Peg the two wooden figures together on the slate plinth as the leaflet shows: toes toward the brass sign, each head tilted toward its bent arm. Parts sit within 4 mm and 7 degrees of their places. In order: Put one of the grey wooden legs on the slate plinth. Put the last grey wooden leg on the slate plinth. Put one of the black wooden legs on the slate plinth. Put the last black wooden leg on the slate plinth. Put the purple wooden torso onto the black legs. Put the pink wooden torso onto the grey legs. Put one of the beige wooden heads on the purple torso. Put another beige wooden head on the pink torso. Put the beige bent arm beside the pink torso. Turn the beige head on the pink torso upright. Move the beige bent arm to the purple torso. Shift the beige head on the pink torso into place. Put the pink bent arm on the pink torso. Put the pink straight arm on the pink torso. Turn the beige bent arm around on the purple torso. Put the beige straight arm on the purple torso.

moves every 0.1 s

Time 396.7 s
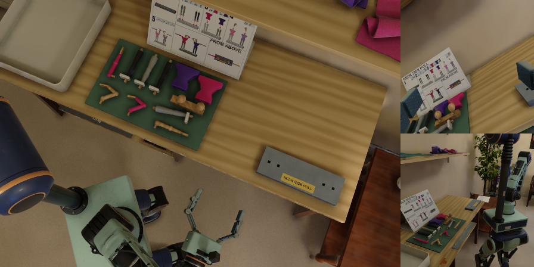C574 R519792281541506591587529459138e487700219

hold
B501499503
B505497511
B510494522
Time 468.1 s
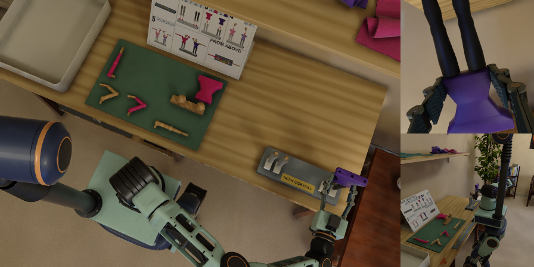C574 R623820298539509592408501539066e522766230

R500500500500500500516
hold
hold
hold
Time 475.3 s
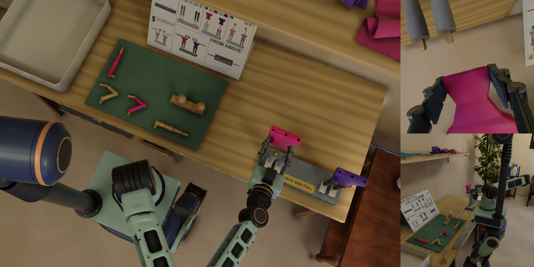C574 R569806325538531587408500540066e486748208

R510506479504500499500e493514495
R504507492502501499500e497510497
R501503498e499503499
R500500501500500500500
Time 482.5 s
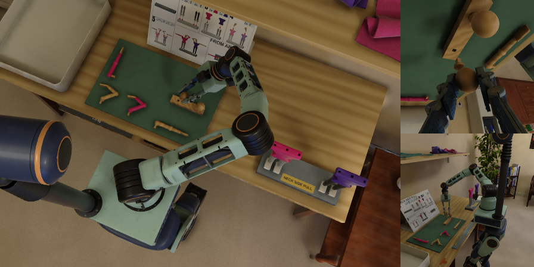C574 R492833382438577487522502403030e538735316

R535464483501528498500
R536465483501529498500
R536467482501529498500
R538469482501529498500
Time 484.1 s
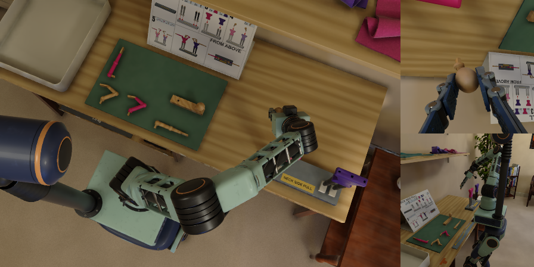C574 R569787348501586551400502500030e501691269

R551487473498529500500
R550487469499530499500
R547489466500530498500
R545489462502530497500
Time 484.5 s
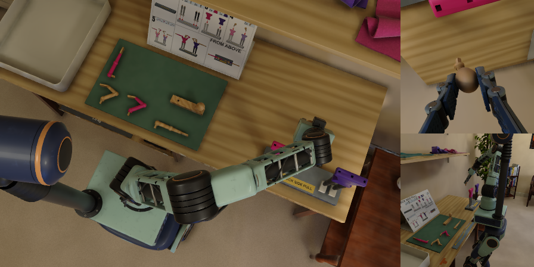C574 R590781334524586544410502544030e498688273

R543491459504529497500
R541493455505529496500
R538494453505529495500
R535495454505528494500
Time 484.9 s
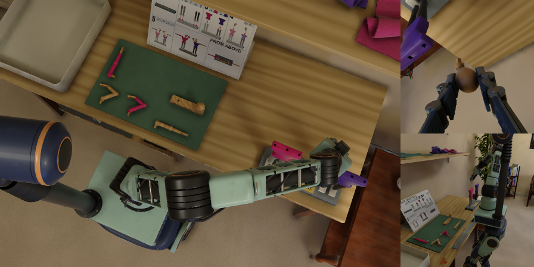C574 R608778315546581535438502578030e497688274

R532498458505526495500
R523506469503518496500
R513513483501510498500
R505510493500505499500
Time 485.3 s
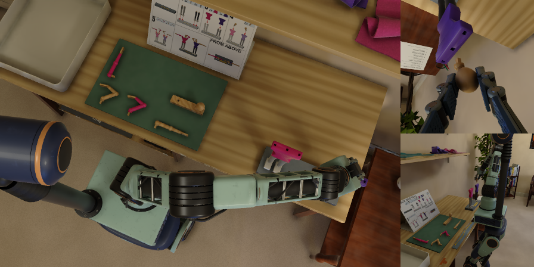C574 R619779301559577525462500592030e499688274

R501504499
hold
hold
R500504499
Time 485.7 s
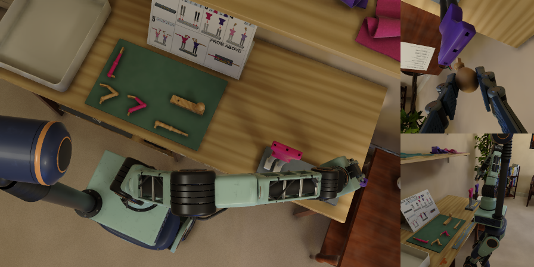C574 R619780301560577523463500593030e499689275

R500508498499500501500
R500510499
R500508500
R500506500499500500500
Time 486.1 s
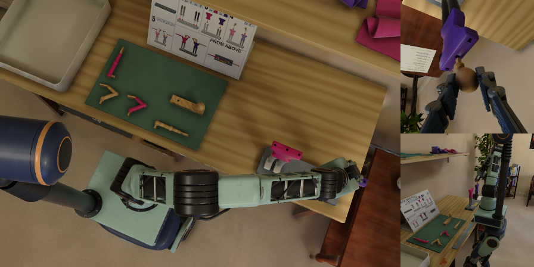C574 R619784301559577523464501593030e501689275

R500505500
R500505500
R500505500
hold
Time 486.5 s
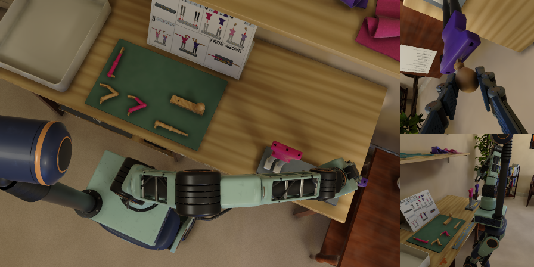C574 R619786300559577522463501593030e502690275

hold
hold
R500505500
R500509500
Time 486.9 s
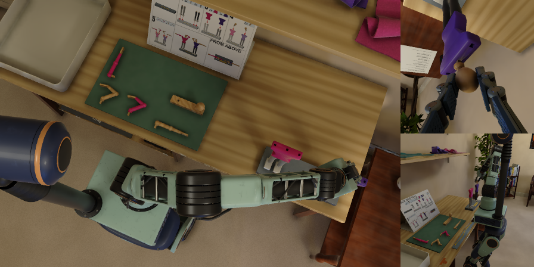C574 R619787300559577522463501593030e502690275

hold
R500501499500500500522
hold
R500500500
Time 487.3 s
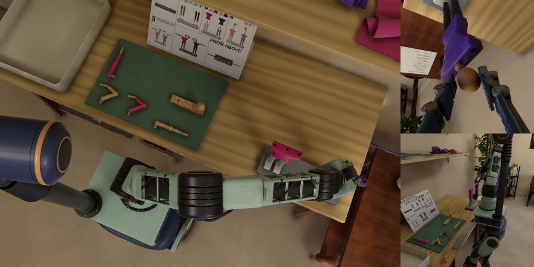C574 R619789300559577522463501593044e503691274

hold
R498497500
R492489497
R483480495
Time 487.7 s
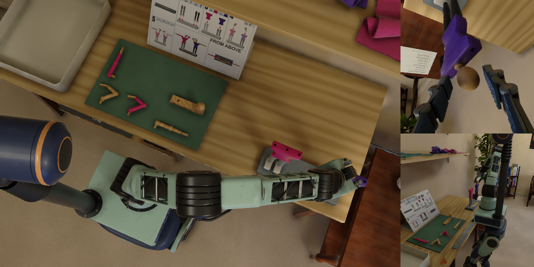C574 R618787300559577522464501593053e501690274

R473477498500504504500e472484509
R466481503501510509500
R462488511501514512500
R459493516500516514500
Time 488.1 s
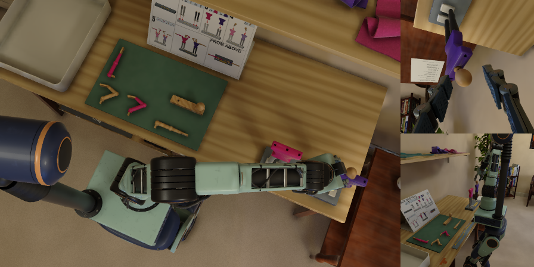C574 R604778301554583516476497597053e488682282

R455498519500518516500
R452502522499519516500
R448507526498516514500
R446511530497513511500
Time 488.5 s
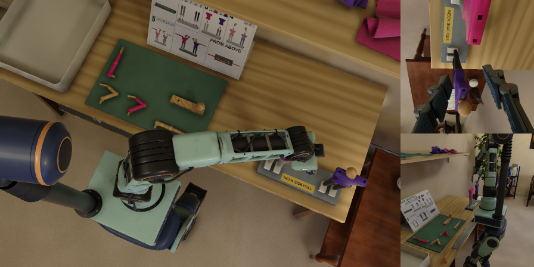C574 R583779311538593503503495600053e479679292

R446516532495510509500
R447519534495507507500
R449521534495504505500
R450522534495503503500
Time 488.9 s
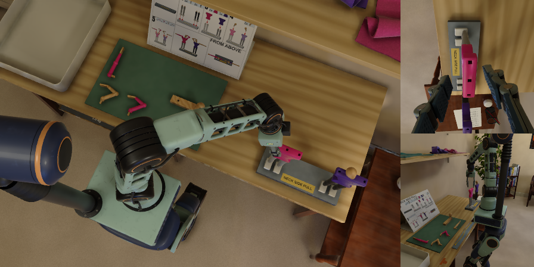C574 R560787325529595493514503599053e472677296

R450524535496503502500
R451525535497503502500
R454526535497503501500e510502510
R455527536498504500500
